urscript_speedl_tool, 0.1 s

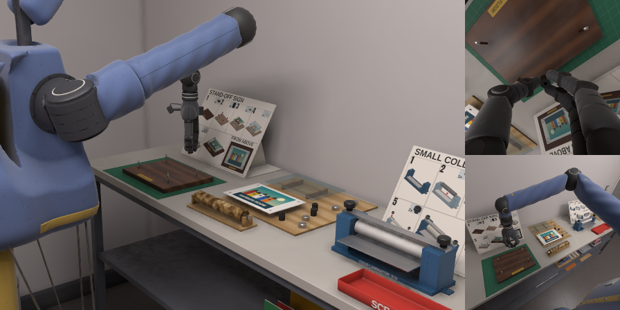R -151 652 2286, 0 100 -1, 5 1 100, 7, tips 0 -14 177, 15 16 178, -15 15 178. Camera 766, 0 29 96, 100 -1 0

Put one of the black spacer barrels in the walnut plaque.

speedl(in_tool([0.215, 0.177, -0.014, 0.00, 0.00, 0.00]), a=5)
rq_move(255)
set_thumb([0.000, 0.000, 0.000])
set_index([0.000, 0.000, 0.000])
set_middle([0.000, 0.000, 0.000])
